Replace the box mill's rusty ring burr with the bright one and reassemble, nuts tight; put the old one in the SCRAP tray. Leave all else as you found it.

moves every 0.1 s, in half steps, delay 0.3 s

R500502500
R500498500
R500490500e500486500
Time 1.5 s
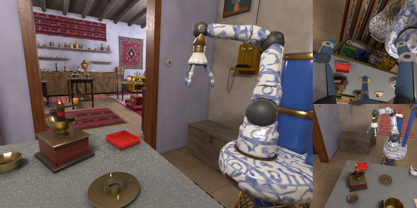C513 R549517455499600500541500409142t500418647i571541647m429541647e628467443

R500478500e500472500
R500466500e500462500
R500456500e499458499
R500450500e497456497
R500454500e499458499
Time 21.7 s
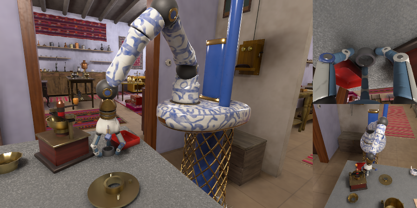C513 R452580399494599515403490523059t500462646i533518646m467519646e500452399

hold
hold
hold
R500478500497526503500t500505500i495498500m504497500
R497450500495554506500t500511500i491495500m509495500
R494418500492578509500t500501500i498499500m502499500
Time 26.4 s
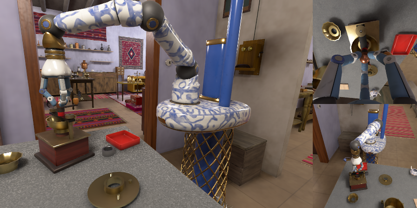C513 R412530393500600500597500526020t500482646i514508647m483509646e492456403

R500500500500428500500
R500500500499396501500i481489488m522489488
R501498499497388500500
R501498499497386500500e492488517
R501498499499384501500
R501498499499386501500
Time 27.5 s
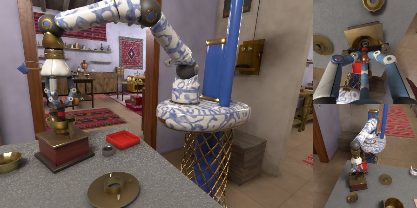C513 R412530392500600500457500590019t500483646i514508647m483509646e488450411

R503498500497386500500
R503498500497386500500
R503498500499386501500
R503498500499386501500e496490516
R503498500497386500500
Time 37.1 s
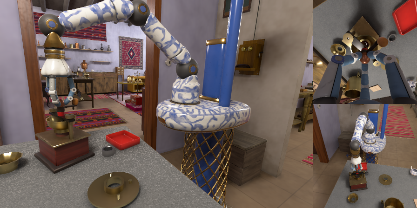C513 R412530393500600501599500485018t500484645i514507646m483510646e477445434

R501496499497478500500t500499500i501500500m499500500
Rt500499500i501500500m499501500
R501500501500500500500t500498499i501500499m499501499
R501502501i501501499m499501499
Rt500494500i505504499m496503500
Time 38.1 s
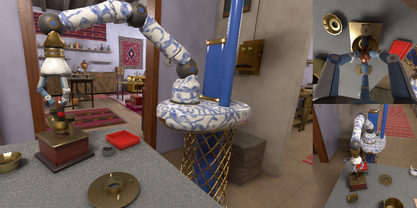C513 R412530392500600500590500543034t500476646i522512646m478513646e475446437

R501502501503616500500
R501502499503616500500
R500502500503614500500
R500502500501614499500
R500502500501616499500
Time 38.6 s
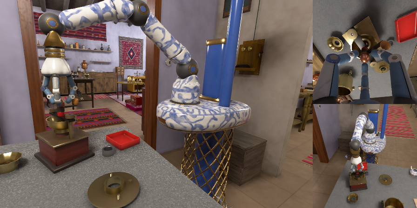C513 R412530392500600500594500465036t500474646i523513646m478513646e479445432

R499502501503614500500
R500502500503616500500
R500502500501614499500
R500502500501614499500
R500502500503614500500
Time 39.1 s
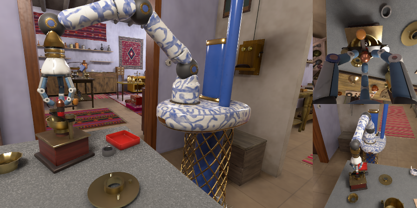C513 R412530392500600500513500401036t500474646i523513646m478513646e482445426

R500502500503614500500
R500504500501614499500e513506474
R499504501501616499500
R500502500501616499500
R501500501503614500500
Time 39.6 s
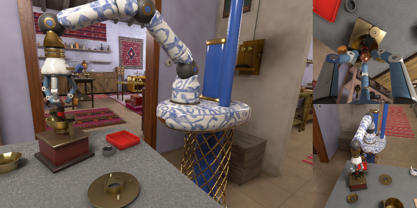C513 R412530392500600500419500442036t500474646i523513646m478513646e485446420

R500502503503614500500
R500504500501614499500
R500502500501614499500
R500502500503614500500
R500502500503614500500
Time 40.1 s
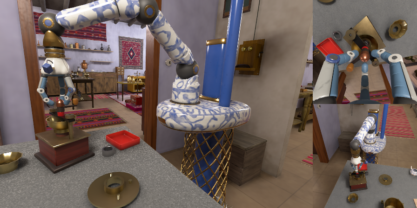C513 R412530392500600500411500545036t500474646i523513646m478513646e487448415

R500502500503616500500e513514474
R500502500503614500500
R500502500503614500500
R499502501501614499500
R501504501500614500500
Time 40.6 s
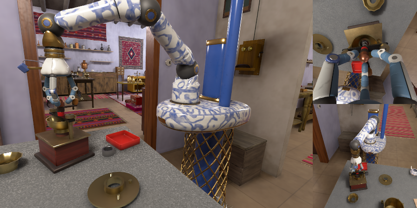C513 R412530392500600500498500600036t500474646i523513646m478513646e489451408

R500502500503616500500t500504500i496498500m503498500
R500502500503614500500
R500504500501584499500t500504500i496498500m503498500e506516481
R501502501500538500500t500504500i496498500m503498500
Rt500504500i496498500m503498500
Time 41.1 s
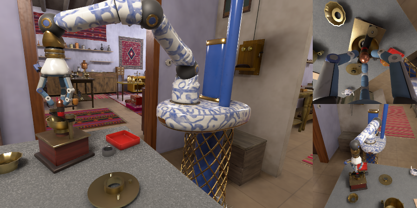C513 R412529392500600500587500549032t500476646i521512646m479512646e491455404

Rt500504500i496498500m503498500
Rt500504500i496498500m499501500
R500502500500496500500t500502499i496497498m504498498
R500502500500490500500t500508496i489493494m513493494
R500502500500462500500t500510495i486492492m516491493
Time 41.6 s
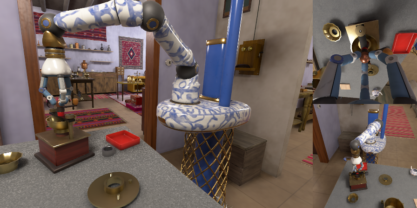C513 R412529392500600500597500523023t500482646i516510647m482510647e492456402

R500502500500420500500m514492493
R500500500497394500500
R501500499497386500500t500511495i486492492m516492492
R501500499499386501500t500513494i484490491m518492491
R501500499499386501500t500514493i483489489m520491489
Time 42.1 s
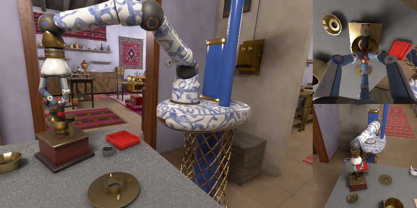C513 R412530392500600501579500561020t500483646i514509646m483509646e491454405

R503500500497388500500
R503500500497388500500i482490489
R503498500497386500500e495488517
R501498501497386500500
R503498503497388500500
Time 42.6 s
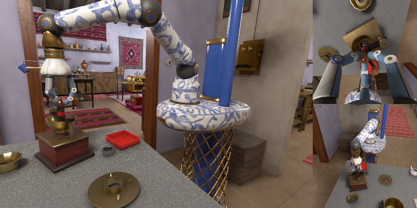C513 R412530392500600500485500599019t500483646i515508646m483509646e489450411

R503498503499388501500
R503498503499386501500
R503498503497386500500
R502498504499386499500
R502498504499386499500
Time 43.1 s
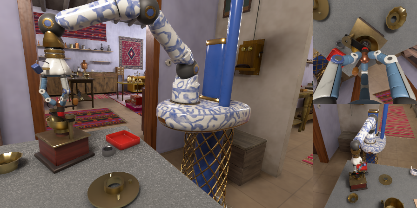C513 R412530392500600500406499534019t500483646i515508646m483509646e487447416

R502498504497386500500
R500498506497386500500
R499498504499388501500
R499498504499388501500
R499498504497386500500e492498517
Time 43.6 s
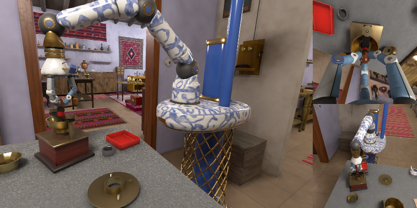C513 R412530392500600500425500434019t500483646i515508646m483509646e484445422

R497498503497386500500
R497498503499388501500
R497498503499388501500
R499498501499386501500
R499498501497386500500i482491489m519490489
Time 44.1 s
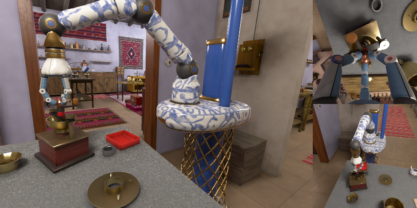C513 R412530392500600500522500402019t500483646i515508646m483509646e481444428

R497498500497386500500
R497498500499386501500
R500498500499386501500
R500498500497386500500i483491490
R500496500497416500500t500506497i492496496m509495496
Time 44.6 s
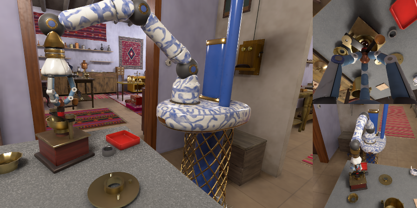C513 R412530393500600500596500472019t500484645i514509646m483509646e478445433

R500496500497460500500t500500499i500500501m501500500
R500498500499488501500t500499500i501500500m500501500
R500498500500498500500t500499500i501500500m500501500
Rt500498500i502501499m499501499
Rt500497500i502502499m498501499
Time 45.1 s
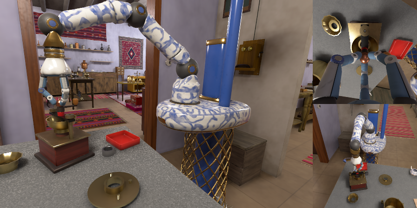C513 R412530392500600500591500543022t500482646i515510647m481510647e476446437

Rt500494500i505503499m496503499
Ri505502500m497502500
R501504501500508500500t500496501i504502501m499501501
R503504500500548500500i502501501
R501502499503592500500
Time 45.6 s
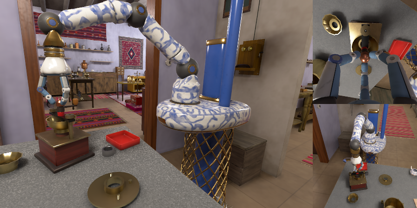C513 R412529392500600500590500543031t500477646i519512645m478512646e476446437

R501502499503610500500
R501502499501612499500
R501502501501614499500e516496474
R500502500503616500500
R500502497503616500500
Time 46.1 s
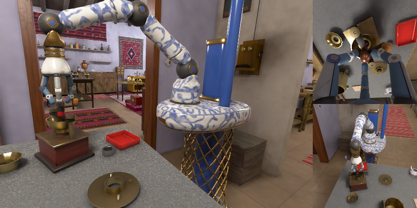C513 R412529392500600500597500477036t500474647i522513646m478512647e478445433

R500502500501616499500
R500502500501614499500
R500502500503614500500
R500502500503614500500
R500502500501614499500
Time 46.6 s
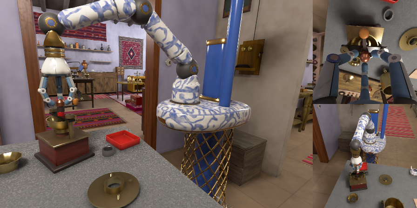C513 R412529392500600500525500403035t500474647i522513646m478512647e481445427

R501502501501614499500
R501502501501614499500
R500502500501614499500
R500504500503612500500
R500504500503614500500e514508472
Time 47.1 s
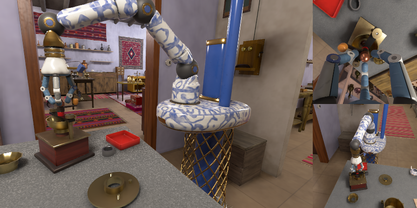C513 R412529392500600500426500433035t500474647i522513646m478512647e484445421

R500502500501616499500
R500500500501614499500
R500502500503614500500
R500502500503616500500
R500502500503614500500
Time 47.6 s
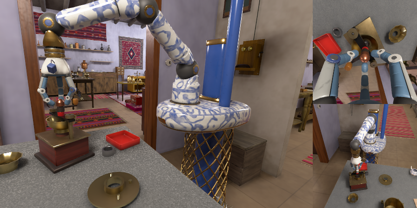C513 R412529392501600500406501533035t500474647i522513646m478512647e487448415

R500502500503614500500
R500502500501614501500
R500502500500614500500e512512475
R501504501501616499500
R500504500501614499500
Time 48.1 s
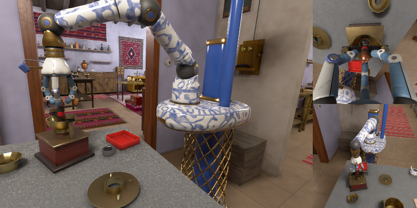C513 R412529392500600500485500599035t500474647i522513646m478512647e489450410

R500502500503614500500t500503500i498499500m503499500
R501502501503614500500t500506500i496498500m505497500
R500502500501608499500
R500502500501568499500t500506500i496497500m505497500
Rt500505500i496497500m505497500
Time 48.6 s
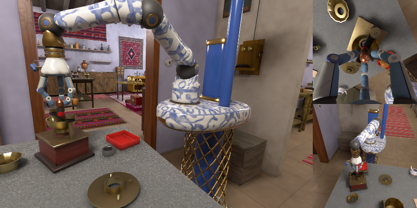C513 R412529392500600500580500560033t500476647i521512646m479512647e491454404

R500502500500502500500t500506500i496497500m501500500
Rt500502499i499500500m503499499
Rt500507496i492495496m510494495
R500502500500494500500t500512494i486491492m517490491
R500502500500482500500t500512494i486491492m516490491
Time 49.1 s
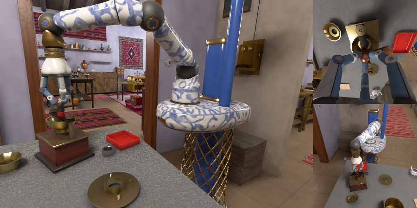C513 R412529392500600500597500523022t500482648i517510647m483510648e491456403

R500500500499444501500
R500500500499406501500e499486513
R501500501499390501500t500512494i486491492m516490491
R501500501497386500500t500514493i484490490m518489489
R501500501497386500500t500515492i482489489m520488488
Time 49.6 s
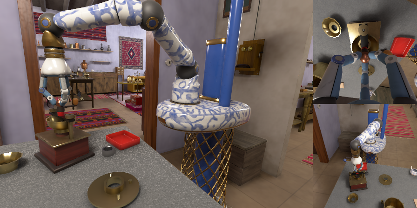C513 R412529392500600500586500551020t500483646i516510646m484509647e491454404

R500500500499386501500t500517492i482488489m520488488
R503500500499386501500
R501498501497386500500
R501500501497386500500e494488519
R501500501497386500500
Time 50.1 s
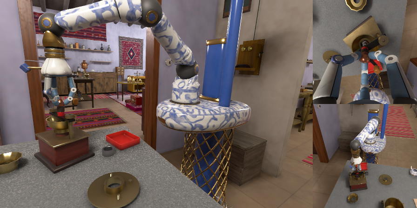C513 R412530392500600501497499600019t500483646i515510646m485509647e489450410

R501500501497388500500
R501500501497386500500
R501498501499386501500
R501498501499386501500
R501498501497386500500
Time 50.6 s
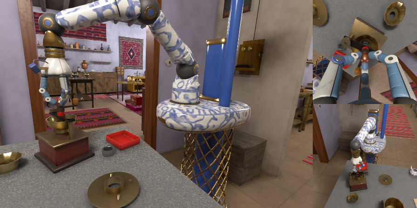C513 R412530392500600500411500545019t500483647i515509646m485509646e487447416

R501498501499386499500
R500498503497386500500
R500500503497386500500
R500498503497386500500e494496516
R500498503499386501500
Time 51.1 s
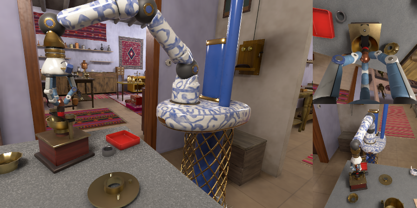C513 R412530392500600500418500443019t500483647i515510646m485509647e484445422

R501498501499386501500
R500498503497386500500
R499498501499386499500
R499498501499386501500i483486489m520487488
R501498501499388501500
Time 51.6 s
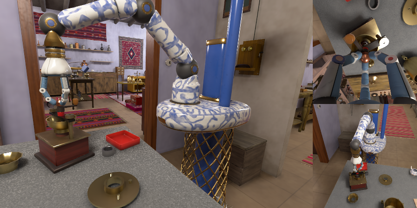C513 R412530392500600500512500401019t500484647i515510646m485509647e482444427

R501498501499388501500
R500498500497386500500
R499498501497386500500
R501496501497386500500
R501496501499392501500
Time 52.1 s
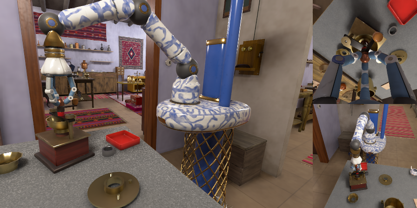C513 R412530392500600500593500463019t500483647i515509646m485509647e478445433

R500498500499432501500
Rm519486488
Rt500514493i485489491m516488490
R500502500500500500500t500512494i488491493m513489492
hold
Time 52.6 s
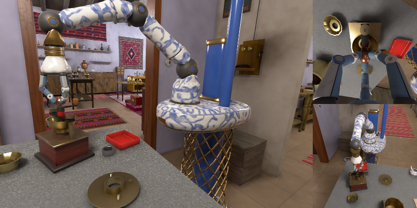C513 R412528392500600500590500544019t500483647i516509646m485509647e476445437

R500500500
R500492500
R504478504500504500500
R518458522500520500500
R533442544501542499500
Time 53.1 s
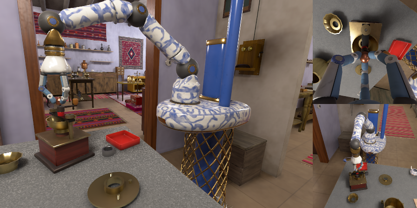C513 R412528392500600500590500544019t500482647i516509646m485509647e476445437

R554450571501562499500t500514493i486490492m515489491
R566474588501578499500t500516492i484489490m517488489
R565522586501584499500t500517491i482488489m519487488
R553570570503584497500e540474510
R536604549503586497500
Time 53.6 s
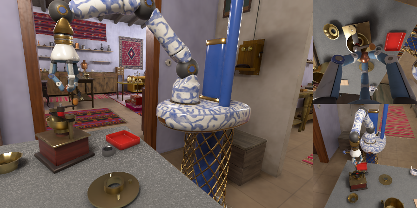C513 R421517404499600500600501509019t500483647i516509646m485509647e490431445

R524620533501586499500m518486488
R517626523503586500500
R511628515503586500500
R509628508501584499500
R506626505501582499500
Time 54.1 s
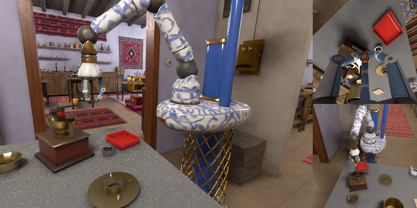C513 R432540419500600499576500434019t500483647i515509646m485509647e490431443

R503614503501574501500
R501596501501558501500
R501568501501534501500
R501542501t500513494i487490493m514490492
R501522499t500504498i495497498m505496498
